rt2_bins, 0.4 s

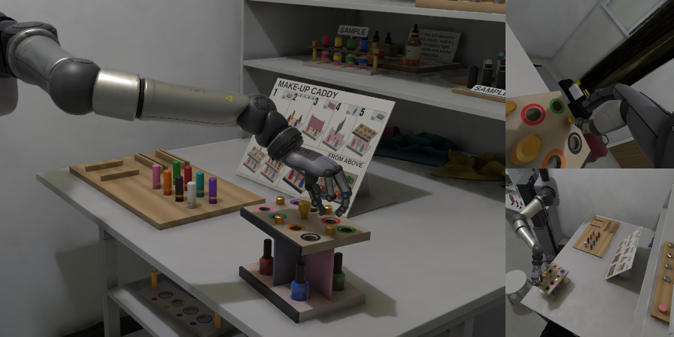R 116 -775 946, 2 -26 -96, -10 -96 26, 22, tips 13 22 104, 20 56 105, 6 56 105, -9 34 55. Base. Camera -838 -1145 1327, 84 46 -30, 48 -88 2

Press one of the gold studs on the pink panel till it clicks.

0 129 128 129 125 127 129 186 128 128 128 128 128 128 128 128 128 128 128 129 128 128 128
